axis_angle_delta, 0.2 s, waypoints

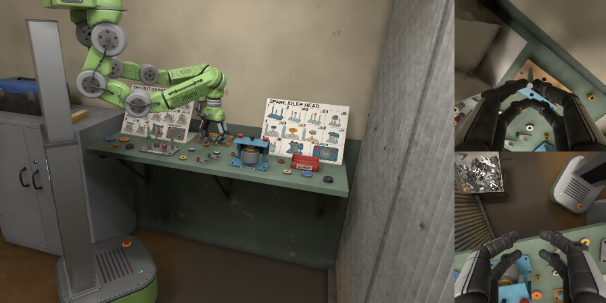R 435 -328 170, 0 0 -100, -50 86 0, 29, tips 18 -23 147, 18 22 146, -18 22 146, -18 -23 146. L 637 119 134, 0 0 -100, 97 -23 0, 6, tips 18 11 147, 18 -12 147, -18 -5 145, -18 6 145. Base. Camera -192 -1408 626, 51 78 -37, 85 -53 4

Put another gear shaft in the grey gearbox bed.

right position: 0.0 0.0 0.0; gripper: 2.9; thumb: 0.0 0.0 0.0; index: 0.0 0.0 0.0; middle: 0.0 0.0 0.0; ring: 0.0 0.0 0.0
left position: -1.0 -0.5 3.4; rotation: 0.05 0.13 -0.99 0.5; gripper: 0.0; thumb: 0.0 -1.3 -0.6; index: 0.0 1.7 -0.9; middle: 0.0 1.4 -0.7; ring: 0.0 -1.4 -0.7
